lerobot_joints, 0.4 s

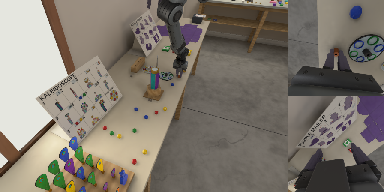R joints 9 10 -20 108 17 -107 38, 479 -204 371, 16 -10 -98, -56 -83 -1, 94. L joints 32 32 -122 82 -8 -30 33, 137 161 26, 0 -18 -98, 100 0 0, 16. Torso joints 746. Base. Camera -36 1244 778, 29 -68 -67, -92 -38 -1
{"right_j1.pos": 9.4, "right_j2.pos": 10.5, "right_j3.pos": -20.2, "right_j4.pos": 107.8, "right_j5.pos": 16.7, "right_j6.pos": -107.0, "right_j7.pos": 38.0, "right_grip.pos": 100, "left_j1.pos": 32.0, "left_j2.pos": 32.4, "left_j3.pos": -121.9, "left_j4.pos": 82.5, "left_j5.pos": -8.5, "left_j6.pos": -29.7, "left_j7.pos": 32.9, "left_grip.pos": 18, "t1.pos": 745.7, "forward.pos": 0.0, "left.pos": 0.0, "turn_left.pos": 0.0}

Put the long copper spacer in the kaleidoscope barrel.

{"right_j1.pos": 9.5, "right_j2.pos": 10.4, "right_j3.pos": -20.2, "right_j4.pos": 107.7, "right_j5.pos": 16.7, "right_j6.pos": -107.0, "right_j7.pos": 38.0, "right_grip.pos": 100, "left_j1.pos": 36.6, "left_j2.pos": 38.8, "left_j3.pos": -122.7, "left_j4.pos": 92.1, "left_j5.pos": -10.4, "left_j6.pos": -32.1, "left_j7.pos": 32.9, "left_grip.pos": 0, "t1.pos": 745.6, "forward.pos": 0.1, "left.pos": 0.1, "turn_left.pos": 0.0}
